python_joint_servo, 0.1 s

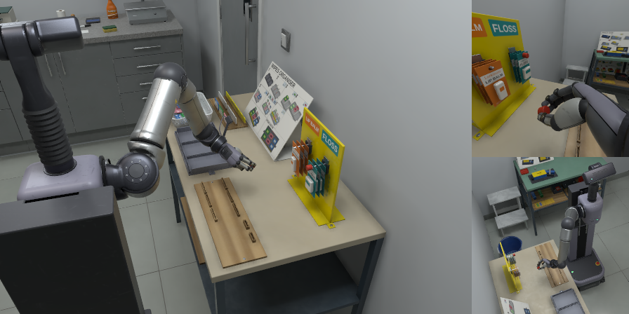R joints 132 23 -24 102 116 63 32, 310 -522 977, 4 -75 -66, -100 -5 0, 9, tips 13 28 104, 20 50 105, 5 49 105, -9 35 47. Torso joints 809. Base. Camera -706 -210 1744, 80 -20 -57, -26 -97 -1
arm.servo_j([2.308, 0.399, -0.417, 1.777, 2.016, 1.102, 0.560])
arm.gripper.move(0.009)
arm.move_thumb(0.013, 0.028, 0.104)
arm.move_index(0.020, 0.050, 0.105)
arm.move_middle(0.005, 0.049, 0.105)
arm.move_ring(-0.009, 0.035, 0.047)
torso.move(0.809)
base.move(0.000, 0.000, 0.000)

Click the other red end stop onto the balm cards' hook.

arm.servo_j([2.229, 0.342, -0.494, 1.763, 1.938, 1.084, 0.729])
arm.gripper.move(0.000)
arm.move_thumb(0.014, 0.047, 0.097)
arm.move_index(0.018, 0.040, 0.101)
arm.move_middle(0.005, 0.040, 0.100)
arm.move_ring(-0.009, 0.036, 0.047)
